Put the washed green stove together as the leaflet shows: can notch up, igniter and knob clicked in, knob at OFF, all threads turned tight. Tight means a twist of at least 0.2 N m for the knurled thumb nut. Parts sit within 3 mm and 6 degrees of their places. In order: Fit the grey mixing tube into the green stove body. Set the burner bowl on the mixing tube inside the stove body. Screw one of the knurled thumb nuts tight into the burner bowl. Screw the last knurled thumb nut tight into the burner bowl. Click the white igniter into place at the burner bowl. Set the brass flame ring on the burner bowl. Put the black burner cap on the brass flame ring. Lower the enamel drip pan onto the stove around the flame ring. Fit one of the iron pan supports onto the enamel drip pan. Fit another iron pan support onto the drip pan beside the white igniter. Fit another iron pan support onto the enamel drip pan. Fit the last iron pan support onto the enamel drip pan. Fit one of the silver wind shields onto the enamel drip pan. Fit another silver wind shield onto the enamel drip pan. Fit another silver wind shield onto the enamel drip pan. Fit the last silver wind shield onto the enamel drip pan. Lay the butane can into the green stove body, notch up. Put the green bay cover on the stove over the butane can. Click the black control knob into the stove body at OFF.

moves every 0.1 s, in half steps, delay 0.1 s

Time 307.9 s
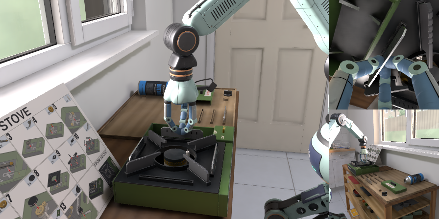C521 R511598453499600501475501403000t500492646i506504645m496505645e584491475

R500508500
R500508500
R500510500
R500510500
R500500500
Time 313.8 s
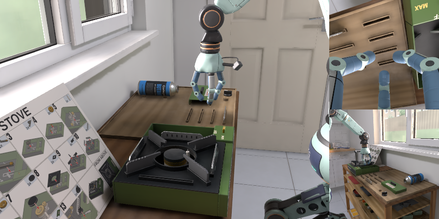C521 R537589498498600500411499454032t500476646i521512646m479512647e608477489

R557518603501562497500
R556528602502560499500
R552548593502554499500
R543564579500546500500
R528570553500534500500
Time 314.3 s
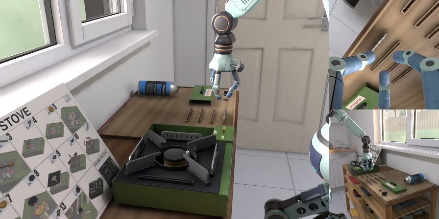C521 R553598525499600500400499508032t500476646i521512646m479512647e611476494

R515564526502522499500
R504540509502512499500
R501514502
hold
hold
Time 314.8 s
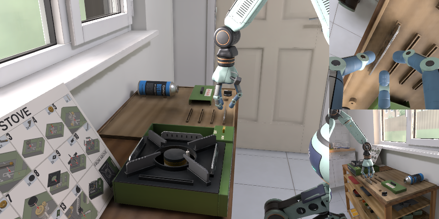C521 R556609531499600500403499524032t500476646i521512646m479512647e604480500

R501508502t500505500i496498500m504497500
R501518502500498500500
R501524502i496498500m504497500
R500524500t500505500i496498500m505498500
R500520500i496498500m505498500
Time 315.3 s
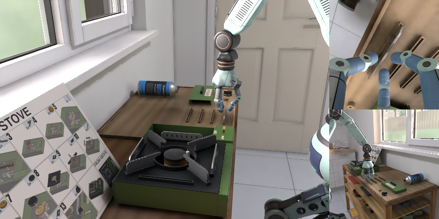C521 R556613531499600500403499523022t500481646i517510646m483509647e602481501

R500514500t500504500i496498500m505498500
R500508500t500505500i496497500m505497500
R500506500i496497500m505497500
R500504500t500505500i496497500m505497500
Rt500505500i496498500m505497500
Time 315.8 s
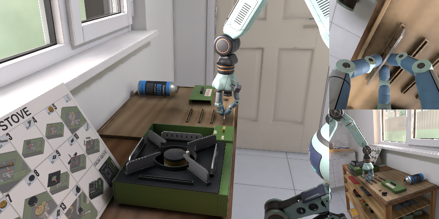C521 R556616531499600500403499523008t500488646i511506647m490506647e600483503

Rt500499500i495498500m501499500
Rt500499500i495497500m500499499
Ri495496499
Rt500507497i494496496m508495496
Rt500518491i483490487m520488487
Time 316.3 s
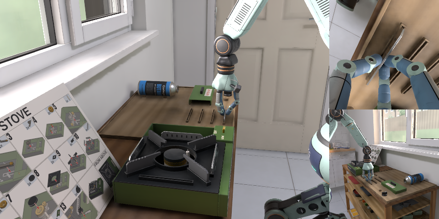C521 R556616531499600500403499523003t500488647i506504647m492504647e599483503

Rt500526484i474484476m530483475
Rt500526483i471483473m530482473
Rm530482473
R500498500
R500492500
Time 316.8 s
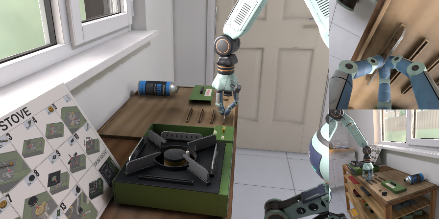C521 R556616531499600500403499523000t500491646i505504646m495504646e599483503

R502480499
R502462499
R500440500
R500416500
R496400493500498500500
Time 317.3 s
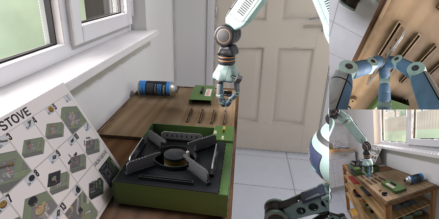C521 R556605531499600500403499523000t500491646i505504646m495504646e605479499

R483414461500490500500
R467440427502480499500
R456464406501472497500
R453480398499468498500
R454490396498466501500
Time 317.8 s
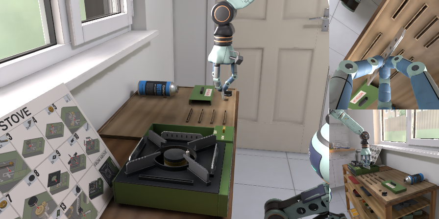C521 R549587515500600501400500506000t500491646i505504646m495504646e616474491

R452496392498464501500
R452498392498460501500
R450500393498458501500
R451502395499456498500
R452502392499454498500
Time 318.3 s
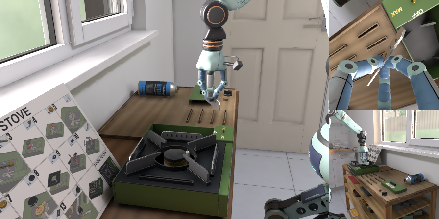C521 R536586485499600501405500470000t500491646i505504646m495504646e611476488

R452502392498454501500
R452502392498454501500
R453502394500454500500
R451502395498454501500
R451500395497456499500
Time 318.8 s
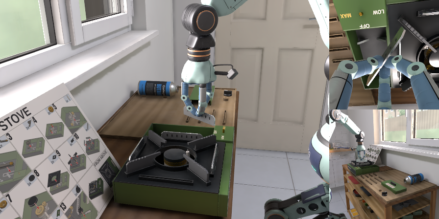C521 R522586456500600502427501432000t500491646i505504646m495504646e597482480

R450500393499458498500
R452502392500460500500
R453502394498462501500
R454502396498466501500
R454504396498470501500
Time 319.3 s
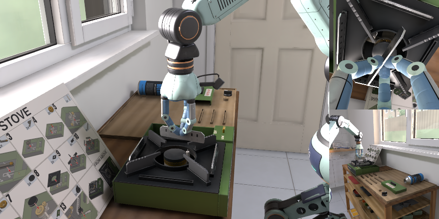C521 R509586426500600502458502409000t500491646i505504646m495504646e583493466

R454512396498472501500
R455520404498476501500
R473538440
R490552480500496500500
R498536501
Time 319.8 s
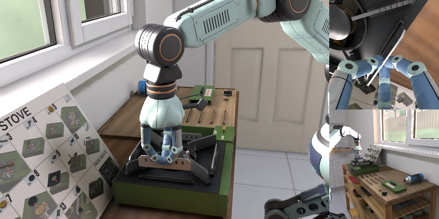C521 R499593404500600502476502403000t500491646i505504646m495504646e572512449

hold
R500500500
hold
hold
R502502499499500503500
R502504499
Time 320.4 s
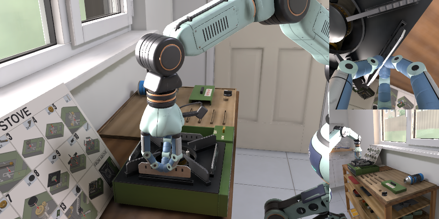C521 R499596404500600502477502403000t500491646i505504646m495504646e571514449

R504504498
R504504498
R502506499
R500508500
R500510500
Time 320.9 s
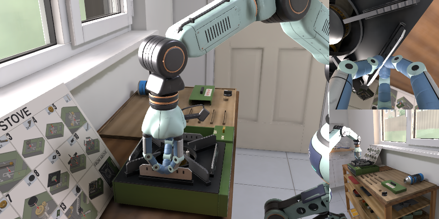C521 R500598404499600501477501403000t500491646i505504646m495504646e571513449

R500510500
R500508500
R500508500
R500510500
R500508500
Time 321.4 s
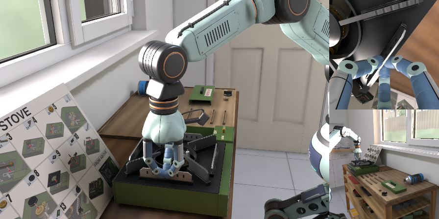C521 R500600404499600501477501403000t500491646i505504646m495504646e571514449

R500506500
hold
R500500500
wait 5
Rt500515491i481489486m519488486
Rt500503499i496498498m504498498
Rt500498500i501501500m499501500
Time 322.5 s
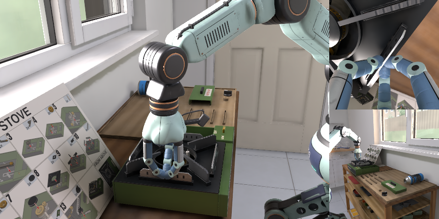C521 R500600404499600501477501403000t500491646i505504646m495504646e571514449

Rt500497500i503502500m497502500
Rt500493500i507504500m492504500
Rt500492500i507503500
Rt500495500i506503500m494503500
Rt500499500m496501500
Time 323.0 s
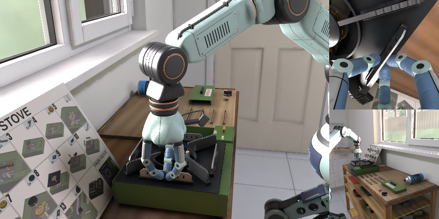C521 R500601404499600501477501403013t500483647i511508646m489508646e571514449

Ri502501500
R499498498
R499496498
hold
R500494500
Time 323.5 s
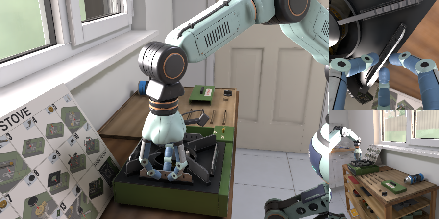C521 R500600404499600501477501403019t500482647i515509646m485509646e571514449

R500488500
R500484500
R500478500
R501480502
R501488502
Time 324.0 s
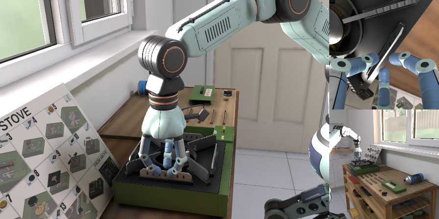C521 R500596404499600501477501403019t500482647i515509646m485509646e572512449

R500498500
hold
hold
R500490504500502500500t500490500i509505500m491505500
R500480513500504500500t500478500i519511500m481511500
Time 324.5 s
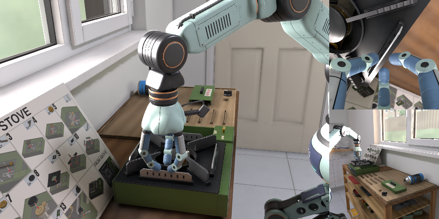C521 R500595404499600501477501403019t500482647i515509646m485509646e572512449

R499472543500510500500t500468500i528516500m472516500
R497468577500518500500t500468500i530517500m470517500
R495474603500524500500m479512500
R494484612500528500500
R495490614500532500500
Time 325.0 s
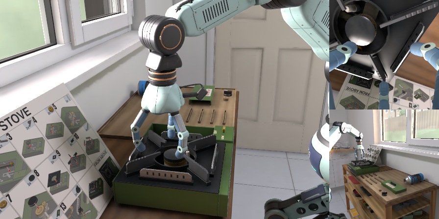C521 R499588419499600501464501407095t500444647i548528647m452527647e574504458

R496494615500534500500
R494498616500536500500t500499500
R494498614500540500500
R496500615500542500500
R496500615500542500500
